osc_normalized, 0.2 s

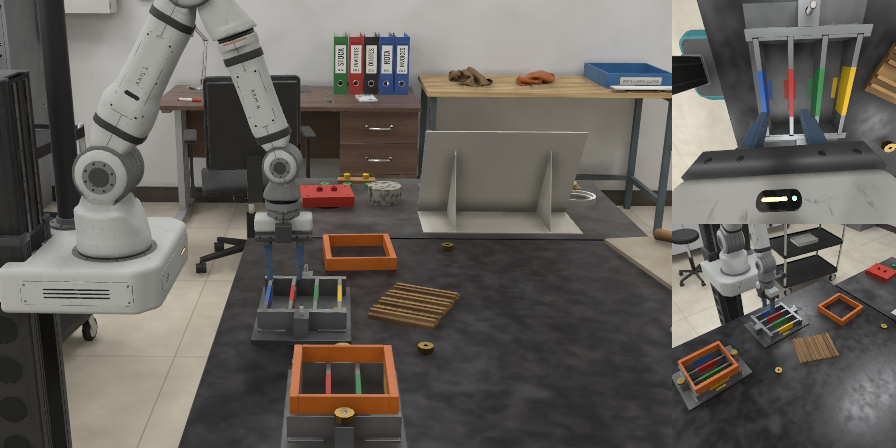R 399 -15 102, 0 0 -100, 100 7 1, 47. Base. Camera 543 -1612 719, -3 95 -31, 100 3 1

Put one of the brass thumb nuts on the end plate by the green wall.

[0.280, -0.138, 0.031, 0.002, -0.003, 0.098, 0.15, 0.000, 0.000, 0.000]
